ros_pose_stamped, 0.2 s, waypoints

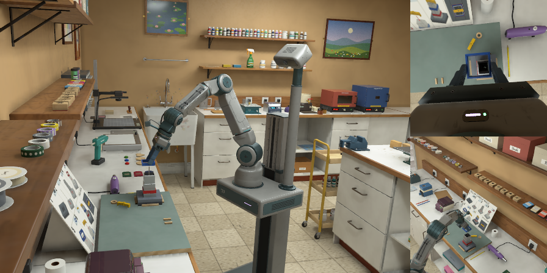R 585 -90 224, 43 -17 -89, -37 -93 0, 57. Camera 1354 1406 737, -57 -79 -23, -82 57 4
pose: {position: {x: 0.5846, y: -0.0896, z: 0.2235}, orientation: {x: 0.953, y: -0.186, z: 0.235, w: 0.045}}
gripper: {position: 0.0568}

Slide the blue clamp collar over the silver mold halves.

pose: {position: {x: 0.5732, y: -0.1031, z: 0.1935}, orientation: {x: 0.954, y: -0.183, z: 0.232, w: 0.044}}
gripper: {position: 0.0470}
